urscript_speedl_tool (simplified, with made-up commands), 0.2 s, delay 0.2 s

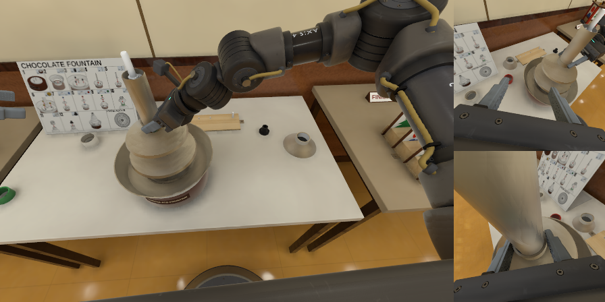R -197 348 379, -78 60 18, 22 0 98, 56. L -448 251 324, 56 57 60, 73 0 -68, 73. Base. Camera 640, 0 78 62, 100 0 0

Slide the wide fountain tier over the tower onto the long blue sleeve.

right: speedl(in_tool([0.002, -0.002, 0.001, 0.00, 0.00, 0.00]), a=5)
right: rq_move(86)
left: speedl(in_tool([0.000, 0.000, 0.000, 0.00, 0.00, 0.00]), a=5)
left: rq_move(85)
set_base([0.000, 0.000, 0.00])
